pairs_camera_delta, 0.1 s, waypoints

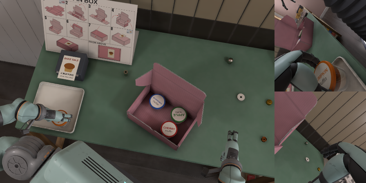R 324 196 1139, 11 5 99, 32 -95 1, 81, tips 13 -11 103, 18 90 104, 3 89 105. L -324 113 1320, 0 16 99, -100 -4 1, 65, tips 13 0 105, 18 -77 105, 3 -78 105. Base. Camera 1347, 0 -37 -93

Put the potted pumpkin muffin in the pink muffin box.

R: position x=+1 y=+0 z=+0 rotation rx=-0.1 ry=-0.9 rz=+0.3 thumb thumb_x=+0 thumb_y=+0 thumb_z=+0 index index_x=+0 index_y=+0 index_z=+0 middle middle_x=+0 middle_y=+0 middle_z=+0 | L: position x=+48 y=-50 z=-38 rotation rx=+0.0 ry=+0.2 rz=+0.8 grip=-14 thumb thumb_x=+0 thumb_y=-9 thumb_z=+1 index index_x=-1 index_y=+7 index_z=+0 middle middle_x=+0 middle_y=+3 middle_z=+0 | base forward=+0 left=+0 turn_left=+0.0
